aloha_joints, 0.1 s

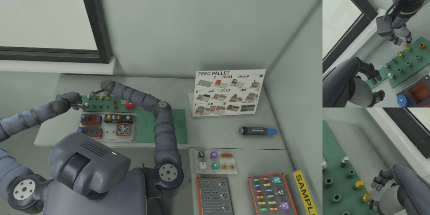R joints 79 7 -89 63 53 -51 44, 687 61 72, 7 4 -100, 92 39 8, 24, tips 15 27 124, 24 66 125, 6 67 125, -10 40 66, -21 39 60. L joints 85 54 -89 118 44 -70 63, 560 201 146, 14 8 -99, -98 13 -13, 20, tips 15 -29 125, 24 -64 125, 7 -64 125, -10 -40 66, -21 -38 59. Torso joints 680. Camera -82 -153 1062, 54 -10 -84, -11 -99 5
[1.480, 0.951, -1.551, 2.062, 0.776, -1.225, 1.096, 0.20, 0.015, -0.029, 0.125, 0.024, -0.064, 0.125, 0.007, -0.064, 0.125, -0.010, -0.040, 0.066, -0.021, -0.038, 0.059, 1.377, 0.124, -1.555, 1.096, 0.924, -0.889, 0.769, 0.25, 0.015, 0.027, 0.124, 0.024, 0.066, 0.125, 0.006, 0.067, 0.125, -0.010, 0.040, 0.066, -0.021, 0.039, 0.060, 0.680]

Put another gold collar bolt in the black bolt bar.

[1.481, 0.950, -1.551, 2.062, 0.776, -1.227, 1.096, 0.21, 0.015, -0.030, 0.125, 0.024, -0.063, 0.126, 0.007, -0.064, 0.125, -0.010, -0.040, 0.065, -0.021, -0.039, 0.059, 1.377, 0.127, -1.555, 1.100, 0.920, -0.887, 0.773, 0.25, 0.015, 0.028, 0.124, 0.024, 0.067, 0.125, 0.006, 0.066, 0.125, -0.010, 0.040, 0.066, -0.021, 0.039, 0.060, 0.680]
